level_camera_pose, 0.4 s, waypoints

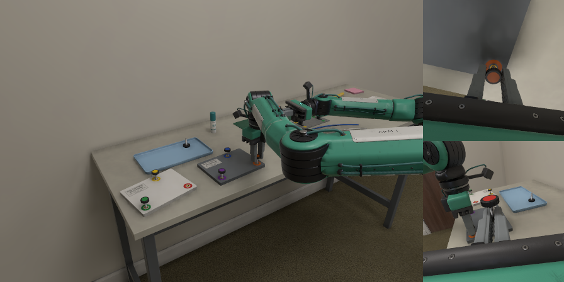R 237 443 1068, -93 1 -37, -37 0 93, 5. L 149 551 936, 0 100 0, 79 0 62, 24. Camera 590, -1 46 89, 100 3 0
R559611517407501463463500593005 L537638484500600500579500562024

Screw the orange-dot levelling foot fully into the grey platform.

R559611517407500462462500593004 L537637484501600500596500527020
